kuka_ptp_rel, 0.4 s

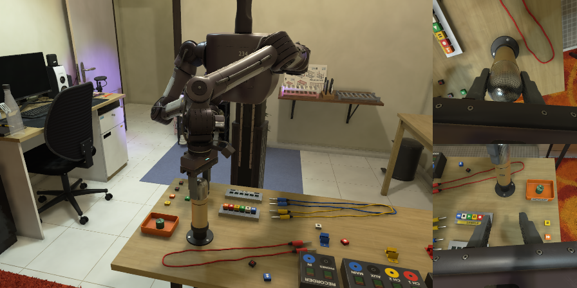R joints 19 25 -53 130 -12 -83 -127, 457 20 209, 66 24 -71, 34 -94 0, 44. L joints 104 3 -131 53 -62 34 -136, 645 90 165, 0 -1 -100, 98 -19 0, 47. Torso joints 760. Base. Camera 1293 427 607, -85 -38 -38, -41 91 1

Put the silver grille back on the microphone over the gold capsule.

R: PTP_REL {A1 0.06, A2 0.09, A3 -0.11, A4 0.07, A5 0.03, A6 -0.02, A7 0.11}
L: PTP_REL {A1 0.19, A2 0.12, A3 -0.36, A4 0.13, A5 0.46, A6 0.40, A7 -1.66}
L: GRIP(62.5)
